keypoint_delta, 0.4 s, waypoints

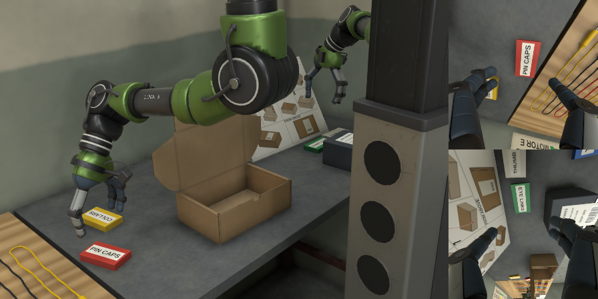R 282 406 1395, -15 98 -15, 71 0 -71, 85, tips 0 -52 145, 12 50 147, -12 50 146. L -281 475 836, -7 99 9, -46 5 -89, 85, tips 0 52 145, 12 -51 147, -12 -51 147. Base. Camera 575, -2 38 93, 100 5 0

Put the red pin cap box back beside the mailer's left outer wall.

R496601501497499503504499497t500499500i500500500m500500500 L499530496498500495502500503t500500500i500500500m500499500 B500500500
